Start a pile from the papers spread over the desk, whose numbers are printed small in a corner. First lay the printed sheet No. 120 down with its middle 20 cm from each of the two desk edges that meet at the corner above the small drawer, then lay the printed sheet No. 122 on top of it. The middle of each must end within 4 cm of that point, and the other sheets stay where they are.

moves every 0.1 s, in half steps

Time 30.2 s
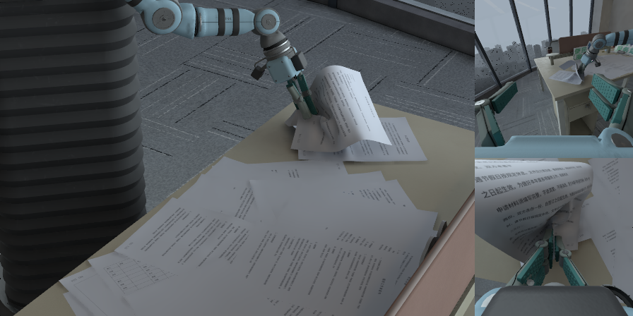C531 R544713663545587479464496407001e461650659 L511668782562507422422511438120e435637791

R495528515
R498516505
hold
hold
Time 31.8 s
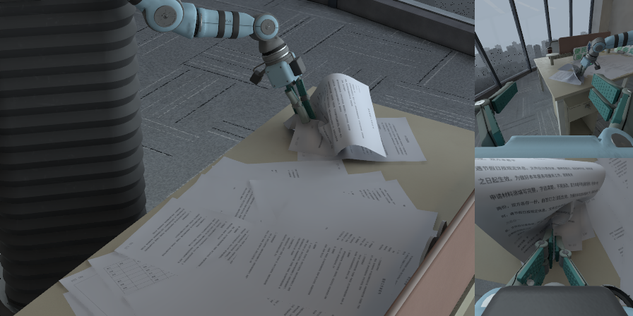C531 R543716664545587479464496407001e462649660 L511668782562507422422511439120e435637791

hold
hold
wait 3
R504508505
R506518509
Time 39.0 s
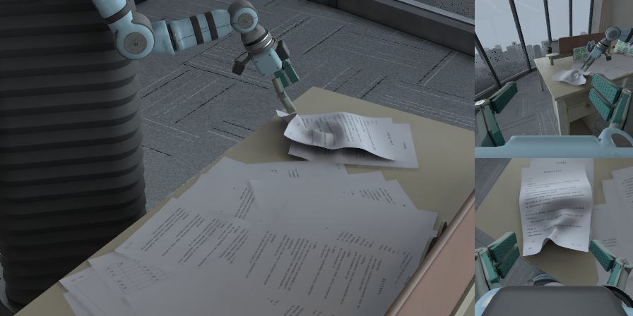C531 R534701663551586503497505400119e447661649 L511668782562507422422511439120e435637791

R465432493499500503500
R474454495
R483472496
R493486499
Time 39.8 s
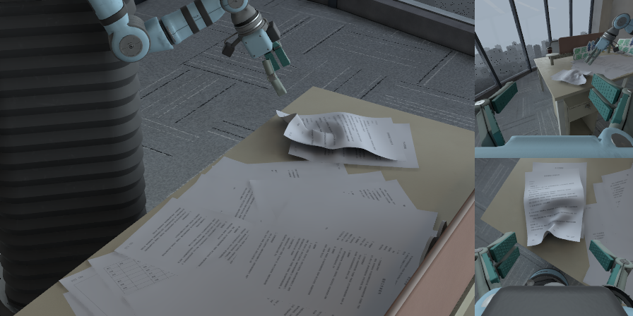C531 R529692662550587502496505400119e445662649 L511668782562507422422511439120e435637791

hold
hold
hold
hold
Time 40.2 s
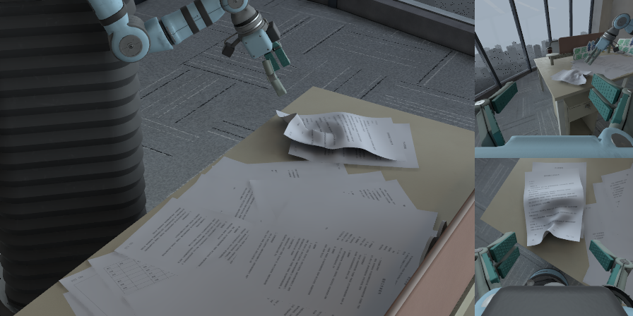C531 R529692662550587502496505400119e445662649 L511668782562507422422511439120e435637791

hold
hold
hold
hold
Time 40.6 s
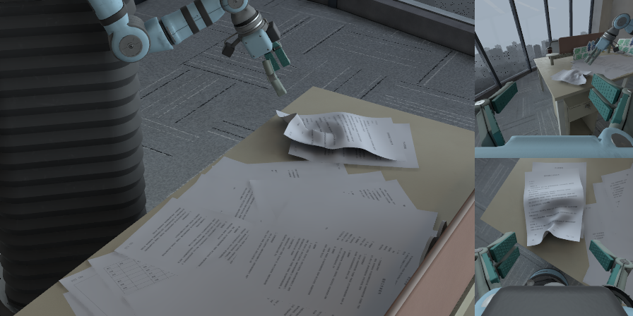C531 R529692662550587502496505400119e445662649 L511668782562507422422511439120e435637791

done
